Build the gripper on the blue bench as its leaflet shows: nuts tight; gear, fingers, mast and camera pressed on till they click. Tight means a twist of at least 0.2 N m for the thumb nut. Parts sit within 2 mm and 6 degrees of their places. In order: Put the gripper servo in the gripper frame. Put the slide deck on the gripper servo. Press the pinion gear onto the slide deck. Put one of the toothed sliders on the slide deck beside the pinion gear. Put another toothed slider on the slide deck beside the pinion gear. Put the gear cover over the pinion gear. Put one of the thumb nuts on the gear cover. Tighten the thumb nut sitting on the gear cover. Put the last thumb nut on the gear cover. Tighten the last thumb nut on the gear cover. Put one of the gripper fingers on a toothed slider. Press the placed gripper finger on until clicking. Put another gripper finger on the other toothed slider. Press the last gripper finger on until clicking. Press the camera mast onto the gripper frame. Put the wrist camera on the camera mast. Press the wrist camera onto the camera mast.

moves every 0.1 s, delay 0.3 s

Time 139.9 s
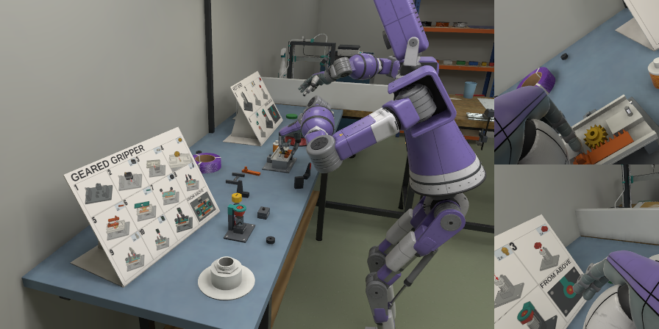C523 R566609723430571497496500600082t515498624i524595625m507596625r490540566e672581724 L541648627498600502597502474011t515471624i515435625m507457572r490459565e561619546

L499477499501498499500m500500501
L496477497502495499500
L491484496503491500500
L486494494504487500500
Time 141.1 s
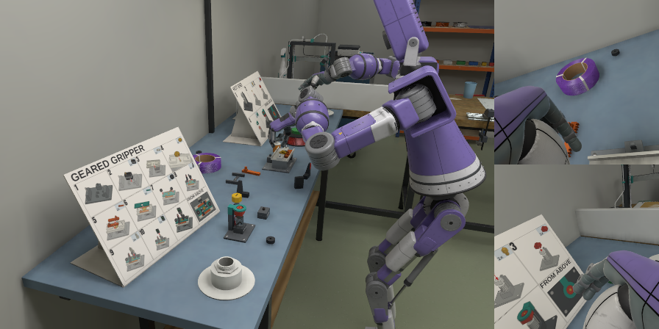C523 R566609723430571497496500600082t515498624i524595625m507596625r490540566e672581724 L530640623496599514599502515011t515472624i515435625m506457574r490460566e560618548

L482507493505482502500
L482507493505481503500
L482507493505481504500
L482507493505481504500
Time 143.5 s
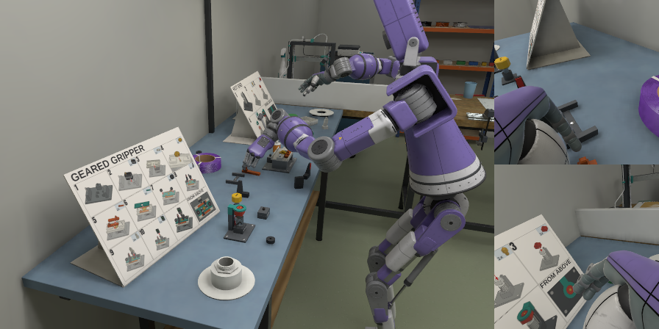C523 R566609723430571497496500600082t515498624i524595625m507596625r490540566e672581724 L500659614462591519545500589011t515472624i515435625m506457574r490460566e565626562

L500500500
Lt500498500i500502500
Lt500496500i501504500
Li501504500
Lt499496500i500505500
Lt500497500i500504500
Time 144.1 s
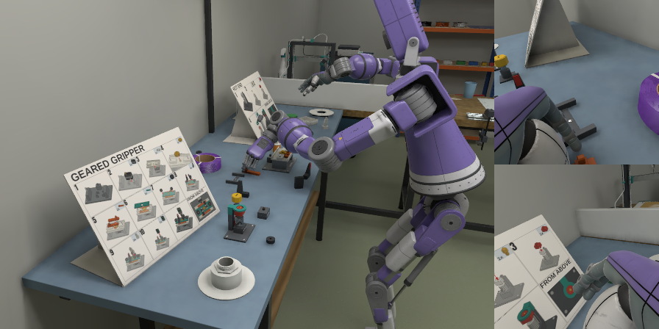C523 R566609723430571497496500600082t515498624i524595625m507596625r490540566e672581724 L500660614462591519545500589010t515471624i515435625m506457574r490460566e566626562

Lt500497500i500505500
Lt500497500i500505500
Lt500496500i501505500
Lt500496500i501505500
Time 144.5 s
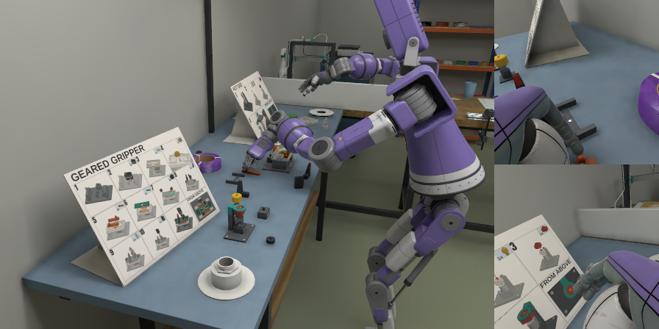C523 R566609723430571497496500600082t515498624i524595625m507596625r490540566e672581724 L500660614462591519545500589003t515466624i516440625m506457574r490460566e566626562

Lt500499499i500503499
Lt500495498i501507497m500500498r500500498
Lt500493498i501507497m500500497r500500497
Lt501490497i501508497m500500497r500500497
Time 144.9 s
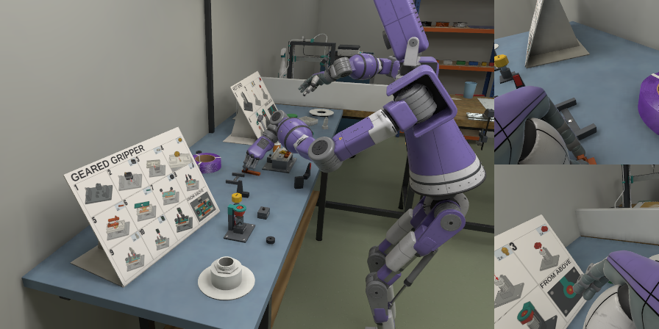C523 R566609723430571497496500600082t515498624i524595625m507596625r490540566e672581724 L500660614462591519545500589000t515464625i516445626m506457574r490460566e566626562

Lt501489497i501509497m500500497r500500497
Lt501491497i501508497m500500497r500500497
Lt501495499i501504499m500500497r500500497
Lt501496499m500500497r500499498
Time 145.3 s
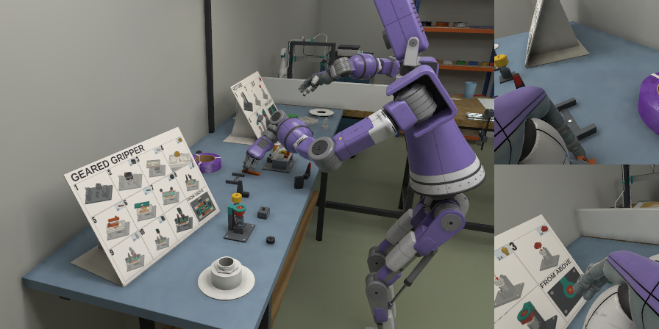C523 R566609723430571497496500600082t515498624i524595625m507596625r490540566e672581724 L500660614462591519545500589000t515463624i516446625m506457572r490460563e566626562

hold
L500498500
L500494500
L500485500e494492498
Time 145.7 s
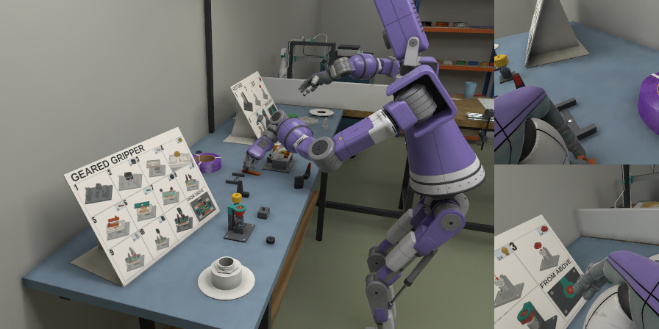C523 R566609723430571497496500600082t515498624i524595625m507596625r490540566e672581724 L500660614462591519545500589000t515463624i516446626m506456568r490460560e566626562

L501478501500501500500
L503476503500505500500
L507478506500509500500
L511484508500514500500
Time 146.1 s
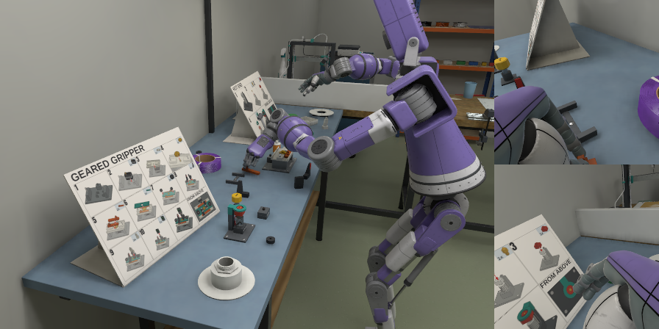C523 R566609723430571497496500600082t515498624i524595625m507596625r490540566e672581724 L500657614462591519545500589000t515463624i517446626m506456567r490459559e564625562

L513489511500518500500
L514493512500519499500
L515494513500519499500
L515494513500520500500e499498485
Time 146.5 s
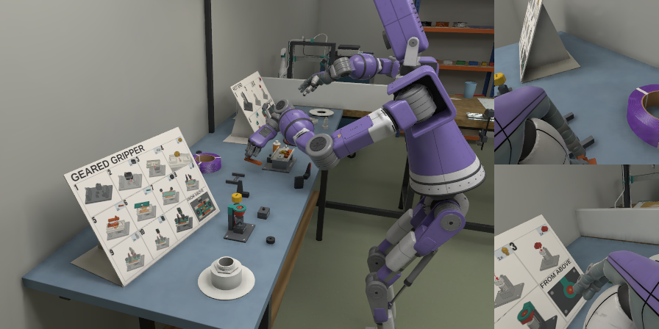C523 R566609723429571497496500600082t515498624i524595625m507596625r490540566e672581724 L503648616464590524556501583000t515463624i517446626m506456567r490459559e563623559

L515494513500520500500e499497485
L515494513501520500500e499497486
L515495513501520499500
L515494513500520500500t501495498i500505498
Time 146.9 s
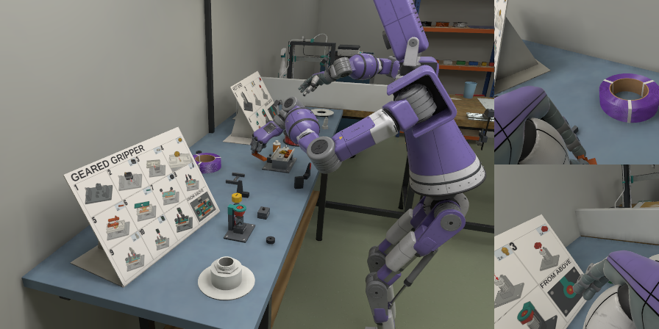C523 R566609723430571497496500600082t515498624i524595625m507596625r490540566e672581724 L509645622473591532578501563000t515463624i517446626m506456567r490459559e563623553

L515493513500520500500
L515493513500520500500
L514493513500520500500t502495499
L514494513500520500500
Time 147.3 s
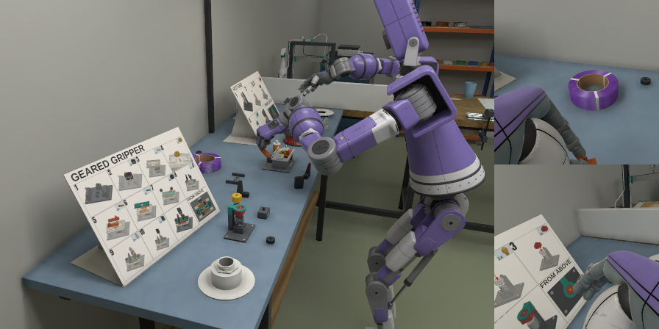C523 R566609723430571497496500600082t515498624i524595625m507596625r490540566e672581724 L516642628484591539593500538000t515463624i516446626m506456567r490459559e563622548

L514494513500520499500
L515493514501520499500i501504499e497493494
L515494514501520500500t501494498
L513497512500518500500t501493498i501506498m500499499
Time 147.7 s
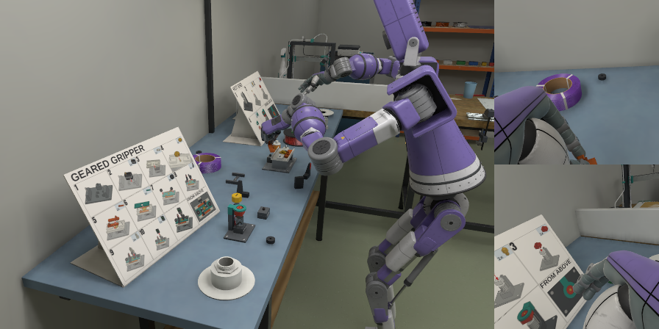C523 R566609723430571497496500600082t515498624i524595625m507596625r490540566e672581724 L523639634496591542600501509000t516464624i516446625m506456567r490459559e562620545

L512501511500516500500t500495498i500505498r500499499
L508508507500511500500
L504515503500505499500
L501515501t501495499r500500501
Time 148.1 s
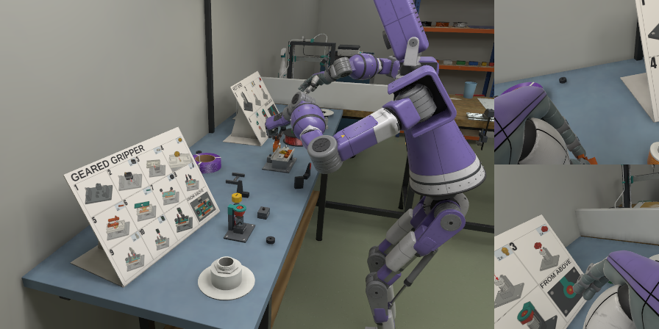C523 R566609723430571497496500600082t515498624i524595625m507596625r490540566e672581724 L530637640508591541598500480000t516463624i517446626m506456567r490459559e561618543

L500510500m500501501
L500505500
L500502500
hold
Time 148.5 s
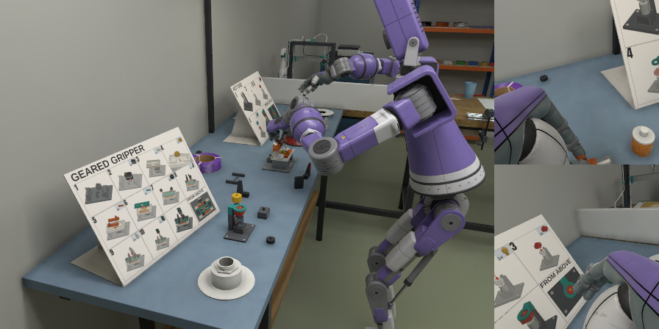C523 R566609723430571497496500600082t515498624i524595625m507596625r490540566e672581724 L532642642513591540595500470000t516463624i516446625m506455566r490458558e562620543

hold
L500500500500500502500
L501500500500500505500
L501501499500500508500
L501501499500499510500
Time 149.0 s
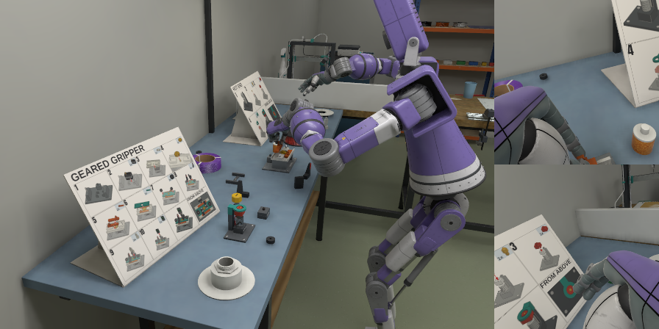C523 R566609723430571497496500600082t515498624i524595625m507596625r490540566e672581724 L532643642513591540595500470000t516463624i516446625m506456567r490458559e563621543

L501501500500499510500
L501503500500499508500
L500504500
L500503500500500502500
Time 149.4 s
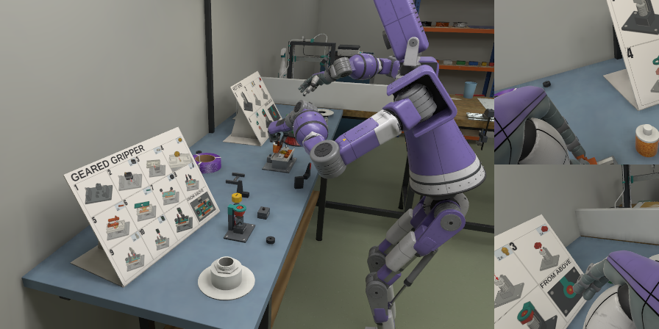C523 R566609723430571497496500600082t515498624i524595625m507596625r490540566e672581724 L532644641503592540595510470000t516463624i516446625m506456567r490458559e564622542

hold
hold
hold
L500501499
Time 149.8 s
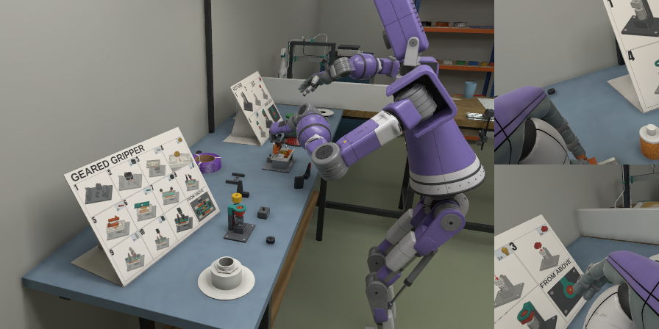C523 R566609723430571497496500600082t515498624i524595625m507596625r490540566e672581724 L532645641496592540594517471000t516463624i516446625m506456567r490458559e565624541

hold
L500502499500500501500
L501503500
L502503500
L503502500
